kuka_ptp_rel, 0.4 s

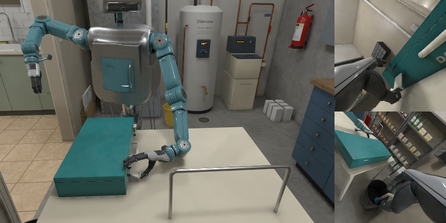R joints 45 109 -57 133 97 -33 -10, 334 -360 1043, 0 1 -100, 82 57 1, 34, tips 15 23 124, 21 71 125, 4 71 126. L joints 33 26 -13 32 137 -59 -121, 584 297 844, 59 -49 -64, -49 41 -77, 96, tips 15 -17 125, 25 -133 108, 4 -139 114. Torso joints 368. Base. Camera 1232 596 1477, -86 -23 -45, -27 96 1

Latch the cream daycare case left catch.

R: PTP_REL {A1 -0.01, A2 -0.05, A3 -0.01, A4 -0.08, A5 0.05, A6 -0.02, A7 -0.08}
R: GRIP(33.9)
L: PTP_REL {A1 -0.56, A2 1.38, A3 -0.69, A4 3.26, A5 -0.78, A6 0.29, A7 2.81}
